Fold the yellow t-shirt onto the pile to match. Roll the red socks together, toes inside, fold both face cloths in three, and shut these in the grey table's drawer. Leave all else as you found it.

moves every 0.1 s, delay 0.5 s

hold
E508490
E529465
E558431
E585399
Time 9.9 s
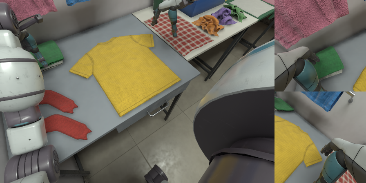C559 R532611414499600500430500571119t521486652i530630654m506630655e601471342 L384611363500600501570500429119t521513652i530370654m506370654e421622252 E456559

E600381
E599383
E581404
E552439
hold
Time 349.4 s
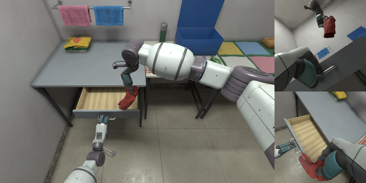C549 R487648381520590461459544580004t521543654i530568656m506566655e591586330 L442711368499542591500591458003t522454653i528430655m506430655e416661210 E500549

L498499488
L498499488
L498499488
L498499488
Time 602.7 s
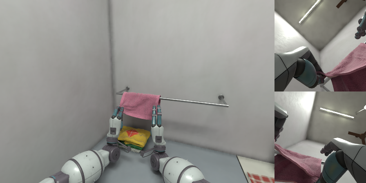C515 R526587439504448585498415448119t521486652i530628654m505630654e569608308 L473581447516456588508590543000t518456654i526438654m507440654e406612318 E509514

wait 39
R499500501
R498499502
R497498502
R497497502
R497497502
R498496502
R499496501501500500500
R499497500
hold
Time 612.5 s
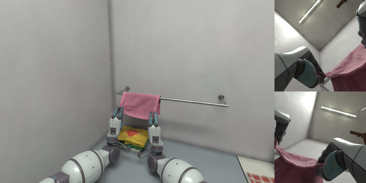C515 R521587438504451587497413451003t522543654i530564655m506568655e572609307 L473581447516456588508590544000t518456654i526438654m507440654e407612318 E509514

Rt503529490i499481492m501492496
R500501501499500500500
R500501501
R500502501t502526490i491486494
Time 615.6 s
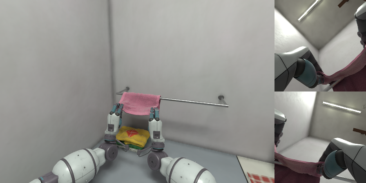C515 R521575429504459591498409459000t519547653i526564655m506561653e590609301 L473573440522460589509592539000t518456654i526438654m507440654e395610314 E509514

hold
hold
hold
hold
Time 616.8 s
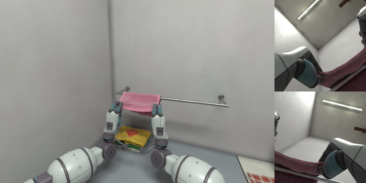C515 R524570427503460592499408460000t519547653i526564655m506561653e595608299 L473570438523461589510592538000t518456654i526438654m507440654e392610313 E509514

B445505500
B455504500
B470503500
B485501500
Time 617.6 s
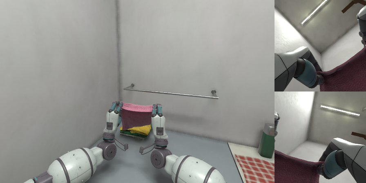C514 R524569427503460592499408460000t519547653i526564655m506561653e596608301 L473569438523460589510592538000t518456654i526438654m507440654e393610314 E509514

B444499470
B436499466
B432499464
B432499463
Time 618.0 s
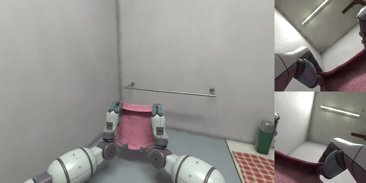C515 R524571426503461592499408461000t519547653i526564655m506561653e595607298 L473571438524461589510592537000t518456654i526438654m507440654e392609311 E509514

B434499464
B439499467
B448499472
L499502502499500500500 B459500477
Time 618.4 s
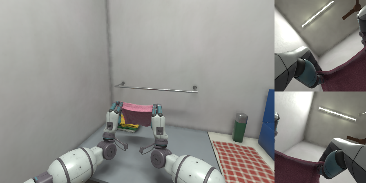C515 R524570427503461592499408461000t519547653i526564655m506561653e595608300 L473569438524460589510592538000t518456654i526438654m507440654e393610314 E509514

R499503504 B472500484
B485500492
hold
hold
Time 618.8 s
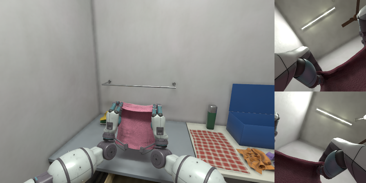C514 R524570427503461592499408461000t519547653i526564655m506561653e595608300 L473569438523460589510592538000t518456654i526438654m507440654e392610314 E509514

hold
hold
hold
hold
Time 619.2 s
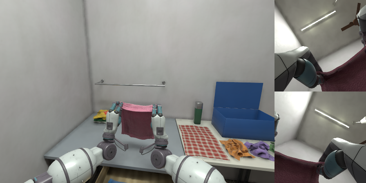C514 R524570427502461592499408461000t519547653i526564655m506561653e596608301 L473569438523461589510592538000t518456654i526438654m507440654e392610314 E509514

hold
hold
hold
hold
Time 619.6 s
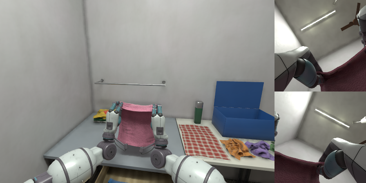C515 R524570427503461592499408461000t519547653i526564655m506561653e595608299 L473570438523461589510592537000t518456654i526438654m507440654e392610312 E509514

E499501
E497516
E493544
E488575
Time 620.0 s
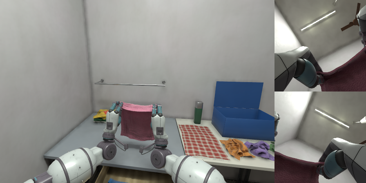C515 R524570427503461592499408461000t519547653i526564655m506561653e595608300 L473570438523461589510592537000t518456654i526438654m507440654e392610313 E509514

E486593
E486589
E490563
hold
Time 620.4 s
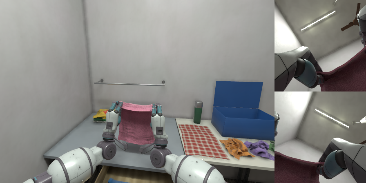C515 R523570427502461592499408461000t519547653i526564655m506561653e595607300 L473570438523461589510592538000t518456654i526438654m507440654e392610313 E509515

hold
hold
hold
hold
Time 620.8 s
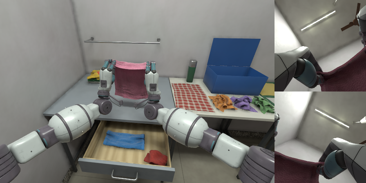C533 R512563428497461592501408461000t519547653i526564655m506561653e591601305 L462563436518461590508592538000t518456654i526438654m507440654e388603307 E506533

hold
hold
hold
hold
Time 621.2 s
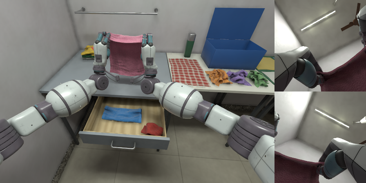C540 R508561429495461592502408461000t519547653i526564655m506561653e590598308 L457561436516461591507592538000t518456654i526438654m507440654e386601305 E505540

hold
hold
hold
hold
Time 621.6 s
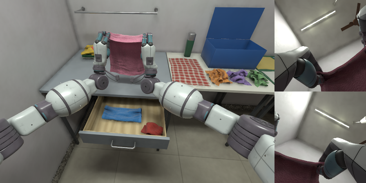C540 R508561429495461592502408461000t519547653i526564655m506561653e590598308 L457561436516461591507592538000t518456654i526438654m507440654e386601305 E505540

hold
hold
hold
hold
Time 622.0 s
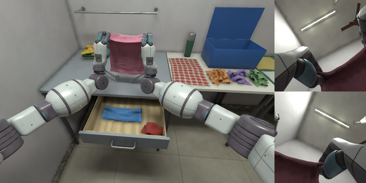C540 R508561429495461592502408461000t519547653i526564655m506561653e590598308 L457561436516461591507592538000t518456654i526438654m507440654e386601305 E505540

hold
hold
hold
hold
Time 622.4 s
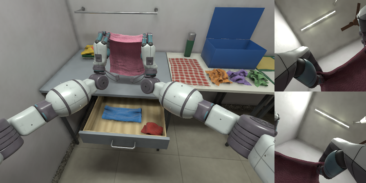C540 R508561429495461592502408461000t519547653i526564655m506561653e590598308 L457561436516461591507592538000t518456654i526438654m507440654e386601305 E505540

hold
hold
hold
hold
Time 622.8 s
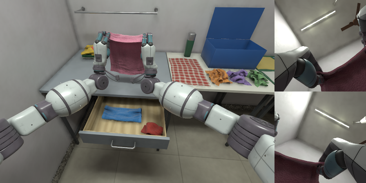C540 R508561429495461592502408461000t519547653i526564655m506561653e590598308 L457561436516461591507592538000t518456654i526438654m507440654e386601305 E505540

hold
hold
hold
hold
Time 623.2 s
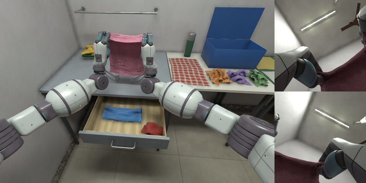C540 R508561429495461592502408461000t519547653i526564655m506561653e590598308 L457561436516461591507592538000t518456654i526438654m507440654e386601305 E505540

hold
hold
hold
hold
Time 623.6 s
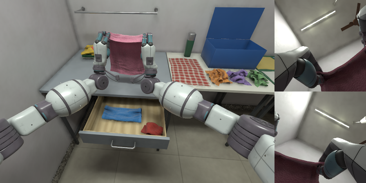C540 R508561429495461592502408461000t519547653i526564655m506561653e590598308 L457561436516461591507592538000t518456654i526438654m507440654e386601305 E505540

hold
hold
hold
hold
